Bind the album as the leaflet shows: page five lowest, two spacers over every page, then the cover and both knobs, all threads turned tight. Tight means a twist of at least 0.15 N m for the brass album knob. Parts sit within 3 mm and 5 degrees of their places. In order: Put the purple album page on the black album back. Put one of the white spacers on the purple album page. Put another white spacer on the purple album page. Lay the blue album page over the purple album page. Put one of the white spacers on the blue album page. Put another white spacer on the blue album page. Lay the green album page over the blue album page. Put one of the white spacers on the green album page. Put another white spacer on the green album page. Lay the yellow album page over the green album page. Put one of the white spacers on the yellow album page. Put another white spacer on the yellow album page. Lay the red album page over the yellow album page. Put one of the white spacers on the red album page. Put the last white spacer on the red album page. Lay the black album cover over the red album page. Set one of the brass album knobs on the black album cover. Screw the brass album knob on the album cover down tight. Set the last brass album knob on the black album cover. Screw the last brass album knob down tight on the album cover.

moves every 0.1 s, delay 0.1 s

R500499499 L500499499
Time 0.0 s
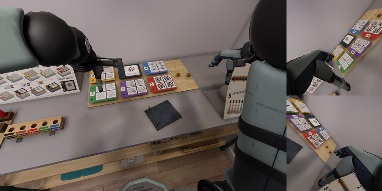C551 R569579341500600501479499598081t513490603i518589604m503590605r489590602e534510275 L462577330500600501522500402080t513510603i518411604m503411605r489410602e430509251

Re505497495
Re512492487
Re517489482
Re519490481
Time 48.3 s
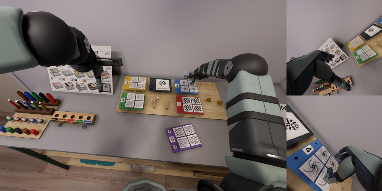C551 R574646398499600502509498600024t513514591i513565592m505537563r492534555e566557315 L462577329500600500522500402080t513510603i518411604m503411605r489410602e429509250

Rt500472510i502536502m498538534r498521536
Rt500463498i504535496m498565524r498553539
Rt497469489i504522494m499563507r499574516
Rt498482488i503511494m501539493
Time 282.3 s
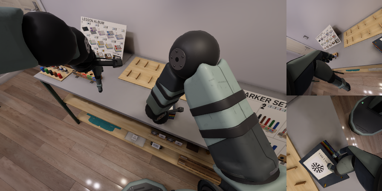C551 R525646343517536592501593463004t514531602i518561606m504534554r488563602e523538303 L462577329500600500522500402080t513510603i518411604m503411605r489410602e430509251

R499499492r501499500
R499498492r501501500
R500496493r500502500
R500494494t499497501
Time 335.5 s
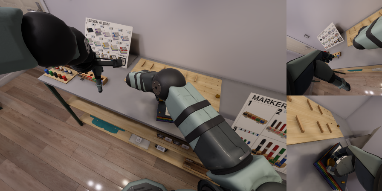C551 R525647362499600500600501495019t512524604i520556605m505555604r491536547e517565310 L462577329500600500522500402080t513510603i518411604m503411605r489410602e430509250

hold
hold
R501499498500497500500t501507498i499495499m500497499
R502499498500491500500t500503500i500498500m500499500
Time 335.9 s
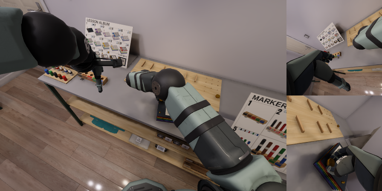C551 R525647362499600500600501496019t512524604i520556605m505556604r491536547e517565310 L462577329500600500522500402080t513510603i518411604m503411605r489410602e430509250

R502499499500479500500t500499500i500501500m500501500
R502499499500467501500
R501499499501459501500i500501500m500501500
R501499499501455501500t500500499i500502500m500502500
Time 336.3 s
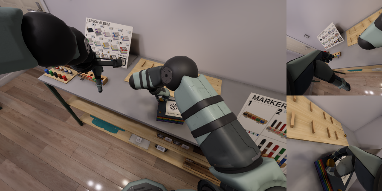C551 R525646362500600500591500541023t512521604i520557605m505557604r491536547e525552310 L462577329500600500522500402080t513510603i518411604m503411605r489410602e430509250

R501499499500452501500i500501500
R501500499500451501500
R501500499500451501500
R500499500501451502500
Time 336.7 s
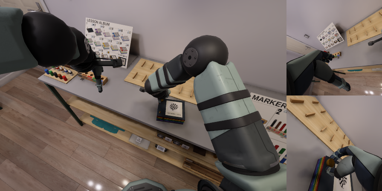C551 R525647362500600499539501592024t512521603i520558605m505558604r491536547e537541309 L462577329500600500522500402080t513510603i518411604m503411605r489410602e430509251

R500499500501451502500t500499501r500499502
R500499500501450501500t500498501i500501500m500501500r500499504
R500499500501451501500r500498505
R500499501501450501500r500499505
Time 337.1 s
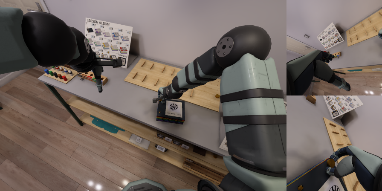C551 R525646362499600500457500590027t512520604i520559605m505559605r492534551e554538309 L462577329500600500522500402080t513510603i518411604m503411605r489410602e429509251

R499499501500450501500r500499504
R499500500500450501500t500499500r500500503
R499500500501450501500
R500499499501453501500
